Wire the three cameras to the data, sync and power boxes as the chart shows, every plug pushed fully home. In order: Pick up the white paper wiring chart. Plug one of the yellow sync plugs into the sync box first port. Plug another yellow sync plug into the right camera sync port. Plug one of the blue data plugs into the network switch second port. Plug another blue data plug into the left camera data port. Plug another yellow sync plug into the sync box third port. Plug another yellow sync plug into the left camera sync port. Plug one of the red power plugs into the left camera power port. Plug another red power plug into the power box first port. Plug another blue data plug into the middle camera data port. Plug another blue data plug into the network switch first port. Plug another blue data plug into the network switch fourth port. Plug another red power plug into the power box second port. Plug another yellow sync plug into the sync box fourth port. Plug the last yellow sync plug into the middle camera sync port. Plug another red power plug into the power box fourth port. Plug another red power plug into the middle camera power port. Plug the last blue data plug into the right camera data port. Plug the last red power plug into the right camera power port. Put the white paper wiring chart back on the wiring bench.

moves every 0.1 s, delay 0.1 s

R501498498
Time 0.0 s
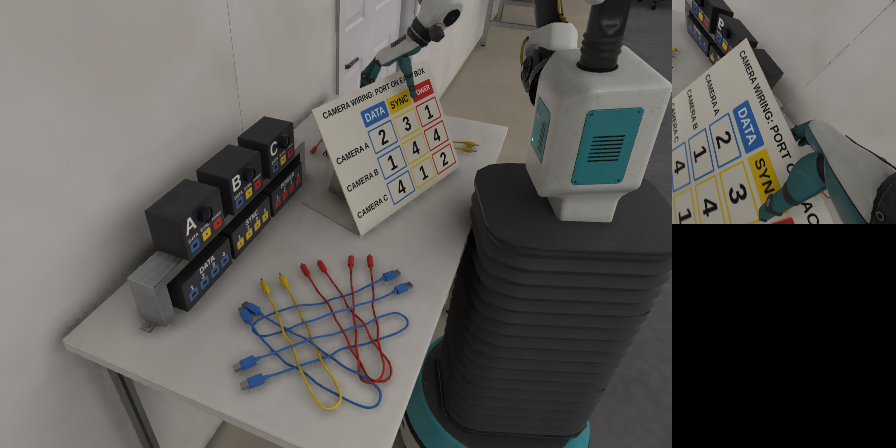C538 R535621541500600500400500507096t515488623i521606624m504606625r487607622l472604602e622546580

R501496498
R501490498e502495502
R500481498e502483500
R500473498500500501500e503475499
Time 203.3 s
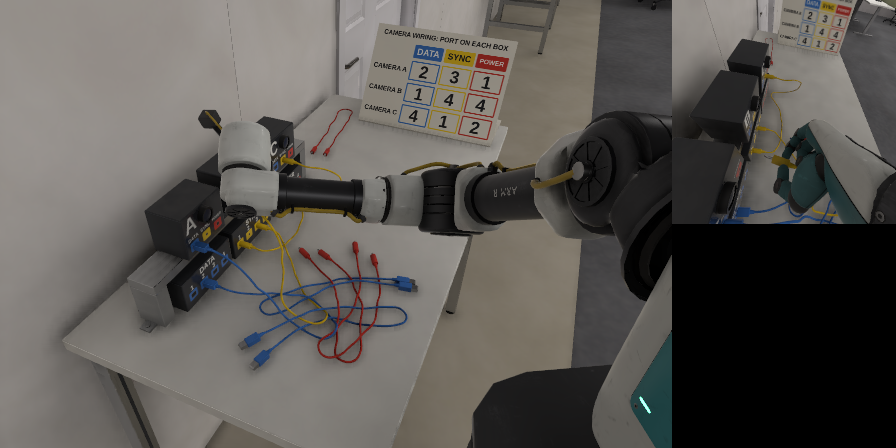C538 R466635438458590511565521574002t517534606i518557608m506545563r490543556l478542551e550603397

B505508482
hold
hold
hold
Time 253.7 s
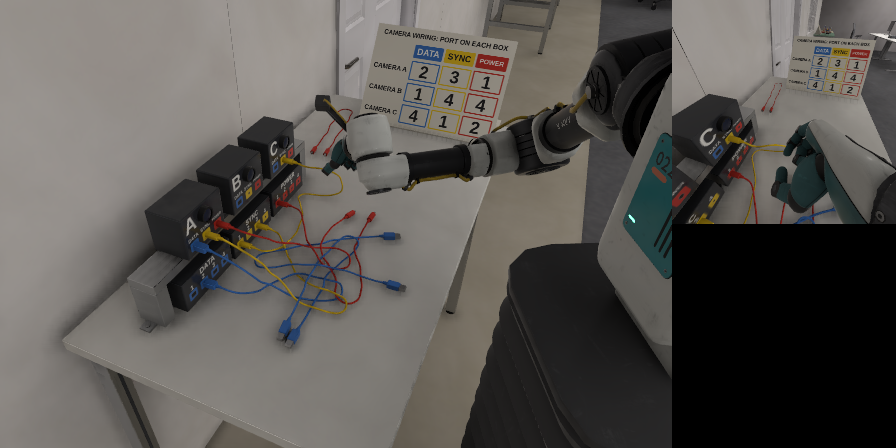C538 R499637480448582525542499591008t518531606i518564608m507544574r490540566l478539560e597607449

hold
R504499502
hold
hold
R503498501
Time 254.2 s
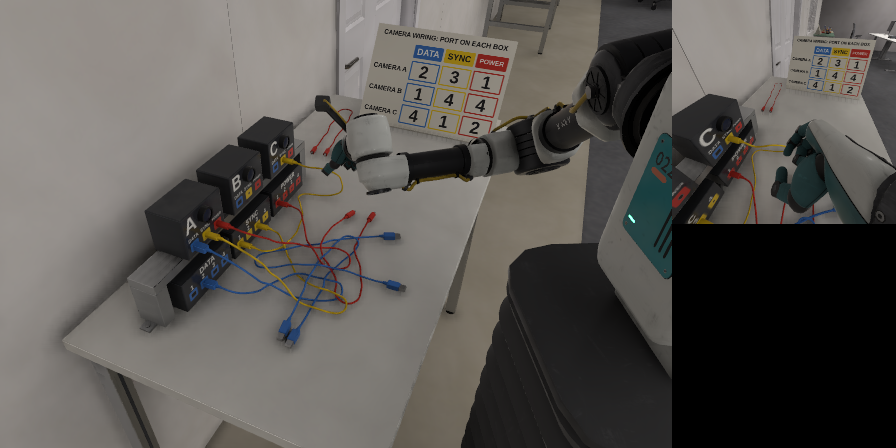C538 R499637480448582525542499591008t518531606i518564608m507544574r490540566l478539560e597607449

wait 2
Rt500499501i500501501
Rt500494508i498508509
Rt501480517i497523517
Rt499466516i498531514
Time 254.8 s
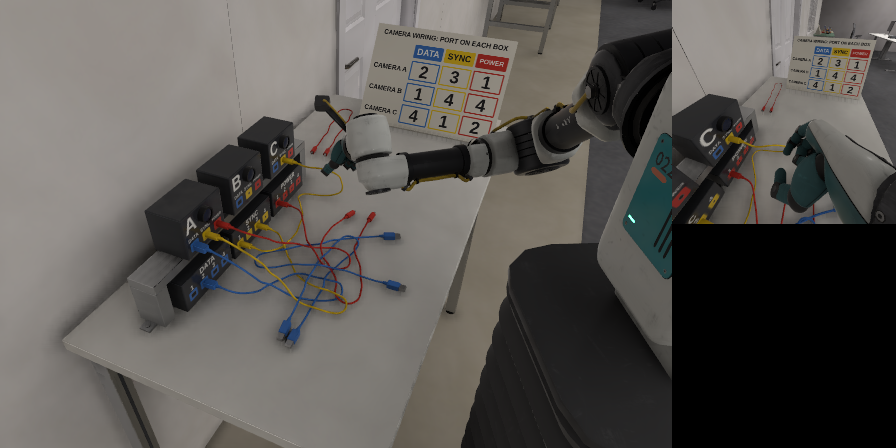C538 R499637480448582525542499591030t518518620i515581623m507544574r490540566l478539560e597607449

Rt499469509i499531505
Rt497477500
Rt498489498i500508498
hold
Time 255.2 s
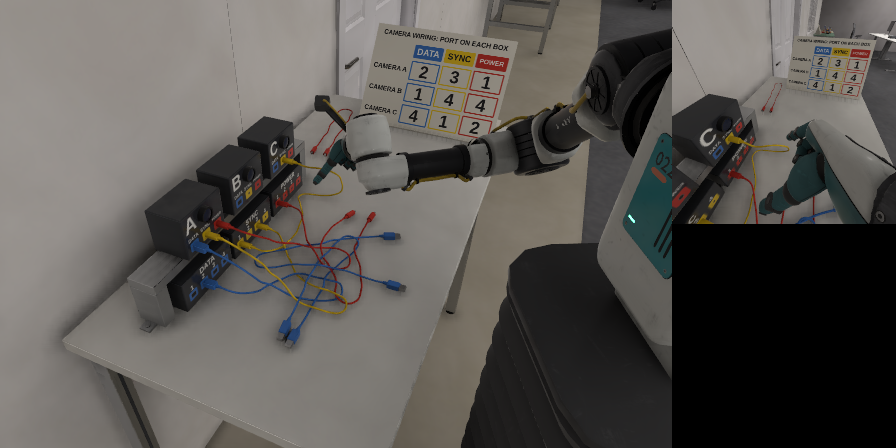C538 R499637480448582525542499591069t516490624i515604624m507544574r490540566l478539560e597607449

hold
hold
R503499495500496499500t500510501i500489500
R503500489501491497500t500511501i500488500
R502501483501486496500t500514501i500489500
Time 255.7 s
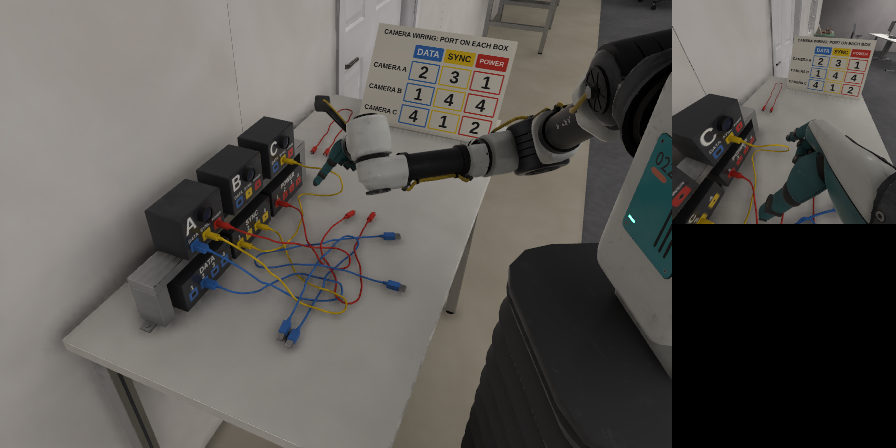C538 R499638479449583523538499592061t515493624i515596626m507544574r490540566l478539560e597607449

R502501479500482496500t500512500i500489500
R501501477499481496500t500513500i500487500
R501502476499480495500t500513500i500488500
R500502476500480495500t500512500i500488500
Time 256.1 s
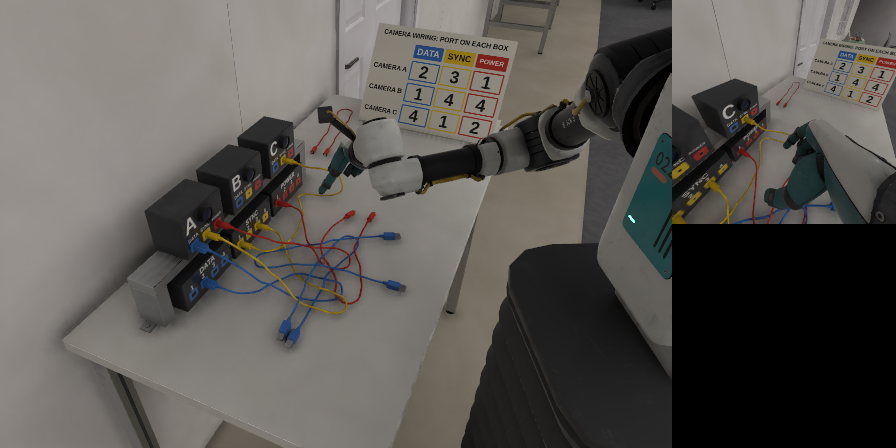C538 R498639468450586509512497599035t515511624i515578625m506544574r490540566l478539560e602605451

R500502476500479495500t500510500i500488500
R500502476499480496500t500509500i500492500
R500502476498479496500t500509500i500494500
R499503476498479496500t500502499i501495499
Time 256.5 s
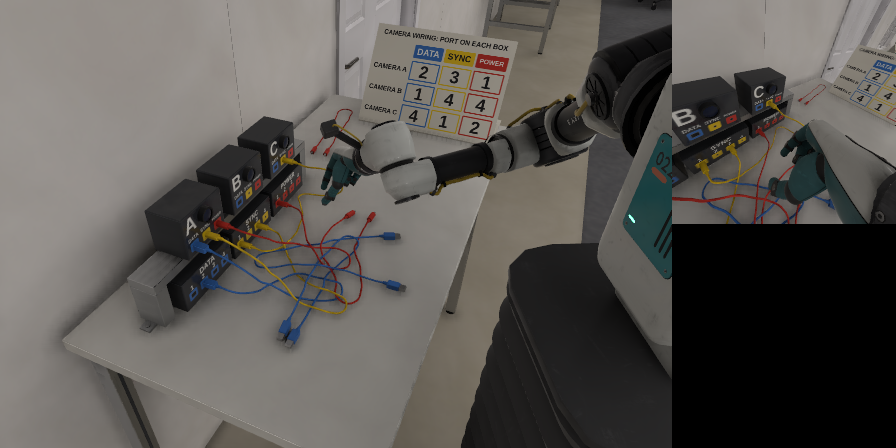C538 R497641458456590494484498599018t515523625i515567626m507544574r490540566l478539560e605602452

R499502477498479497500t501515496i503481495m500500498r500500498l501501498
R499502477498480497500t500503499i500496499m499500500r499500500l501500500
R499502477498480497500t501516496i502487496m500500498r500500498l500500498
R498502477497480498500t499496502i498510503m500500501r500500501l500500501
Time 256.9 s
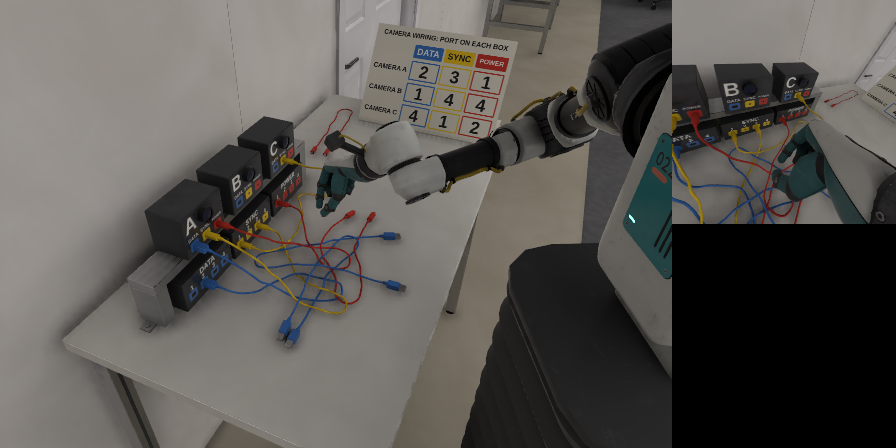C538 R495643449463591482460502592004t516531623i517557623m506544573r490540565l479539559e606600454

R498503477497479498500m500500501
R498503478496479499500
R497503478496479500500t500497501
R497503479496480500500
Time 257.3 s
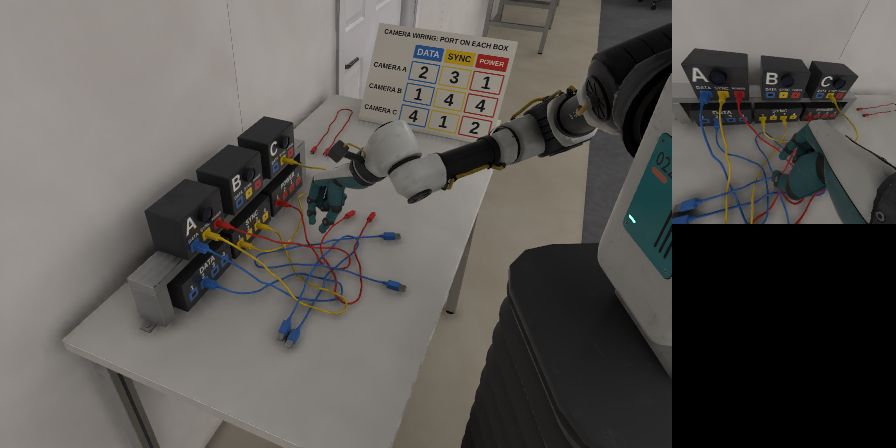C538 R493645437473590467433507574011t515528624i515564626m506544574r490540566l479539560e605600455

R496504478496480501500
R496506477496480502500
R494508477495480504500
R491512476496480506500
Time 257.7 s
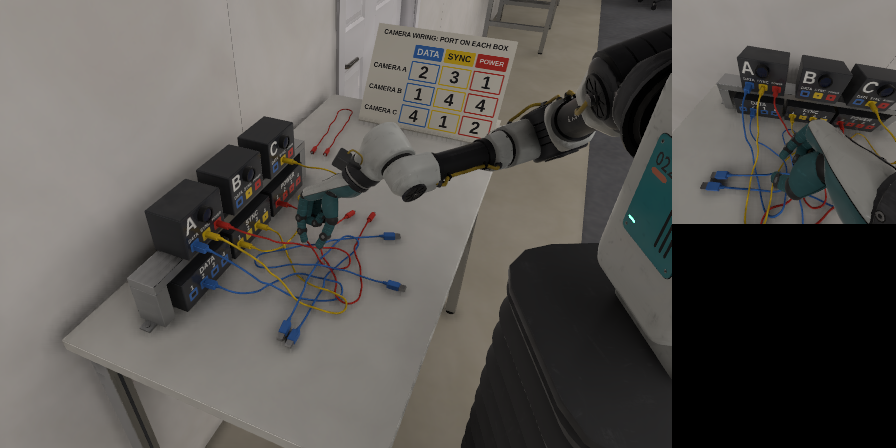C538 R490647428482588457417510555011t515528624i515564626m506544574r490540566l479539560e603605451

R488515477496481507500
R487519479497484508500
R486522481499488508500
R489526482500493506500
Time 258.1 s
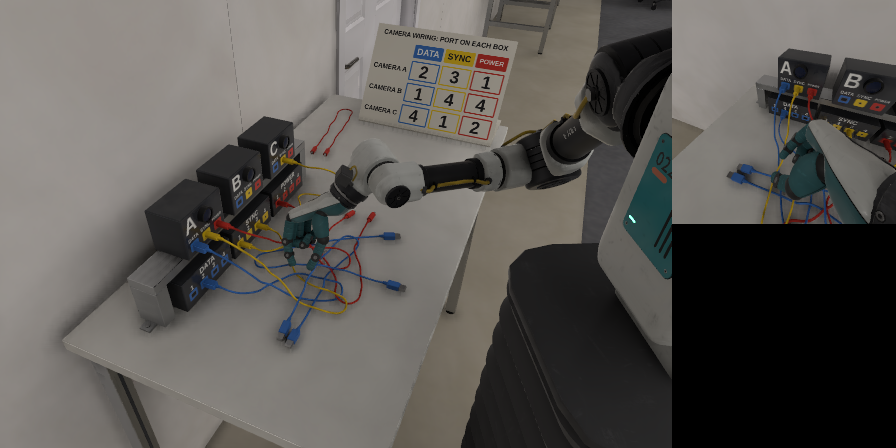C538 R485654419485584448406504533011t515528624i515564626m506544574r490540566l479539560e599616440

R494525483
R499516489
R501506496
hold
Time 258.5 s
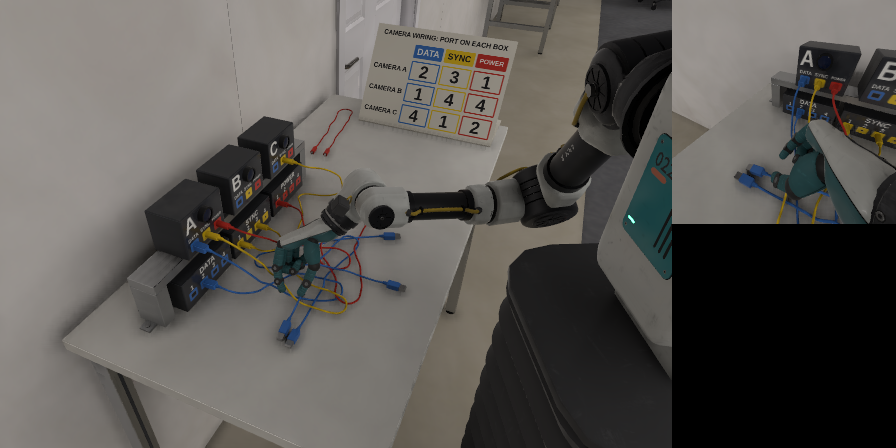C538 R481662413484583447404500529011t515528624i515564626m506544574r490540566l479539560e597623430

hold
R502500501500500500500
hold
hold
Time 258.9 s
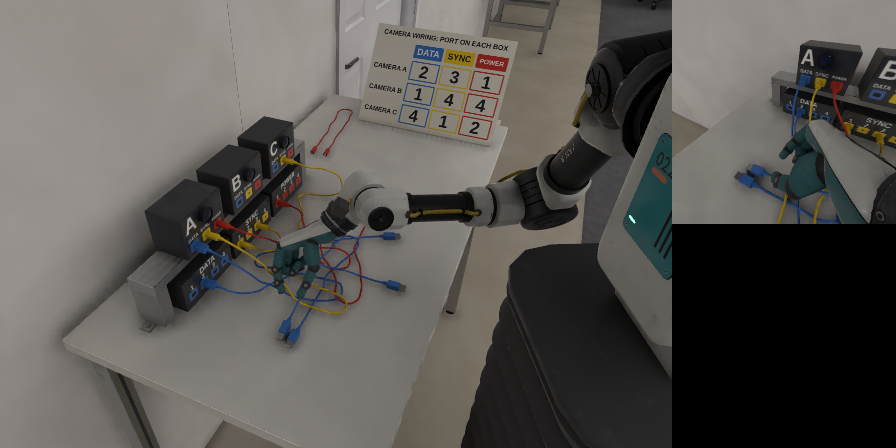C538 R482662414484583447404500529011t515528624i515564626m506544574r490540566l479539560e597623431

hold
R500510492
R499520486
R498525483500501500500
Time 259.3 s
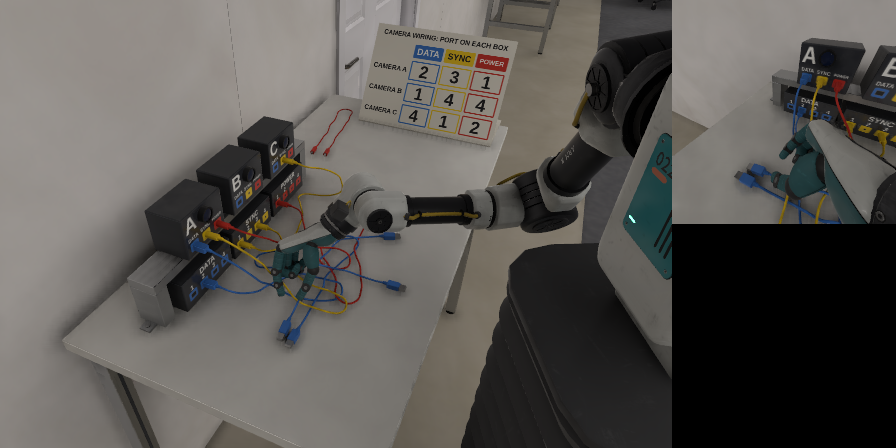C538 R481666411484583447404500529011t515528624i515564626m506544574r490540566l479539560e596626426

R499521487
R500517492
R502513497
R502508498
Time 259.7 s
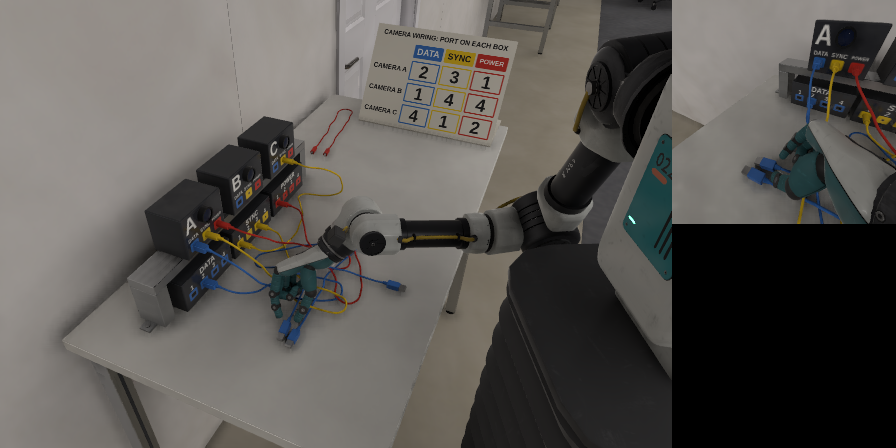C538 R480674408484583447404500529011t515528624i515564626m506544574r490540566l479539560e595629419

R501503497
R500501494
R499500493
R499500492
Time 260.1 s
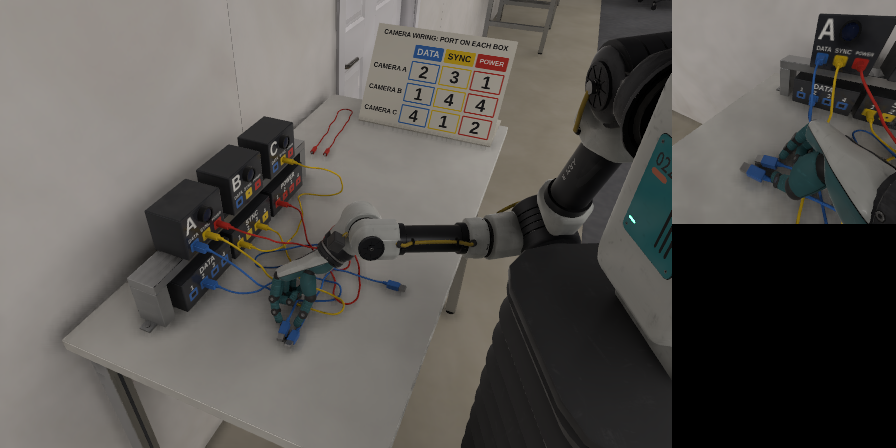C538 R480674406484583447404500529011t515528624i515564626m506544574r490540566l479539560e594630416

R499499493
R500500495
hold
R502501499
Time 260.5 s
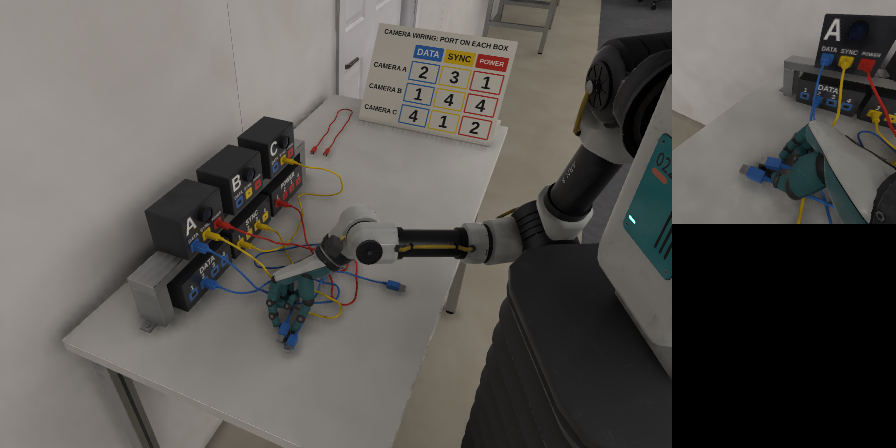C538 R479674404484583447404500529011t515528624i515564626m506544574r490540566l479539560e594631414

hold
hold
R501500498
hold
